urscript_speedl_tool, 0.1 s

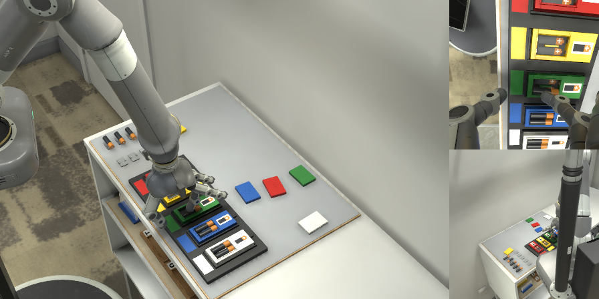R -146 1181 1014, 5 100 3, 82 -6 56, 58, tips 0 -42 176, 30 122 159, 0 40 178, -30 121 161. Base. Camera 1248, -2 69 72, 100 2 0

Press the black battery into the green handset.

speedl(in_tool([-0.001, -0.001, 0.018, 0.00, 0.00, 0.00]), a=5)
rq_move(158)
set_thumb([0.000, 0.000, 0.000])
set_index([0.000, 0.009, -0.012])
set_middle([0.000, 0.000, 0.000])
set_ring([0.000, 0.021, -0.012])
set_base([0.000, 0.000, 0.00])
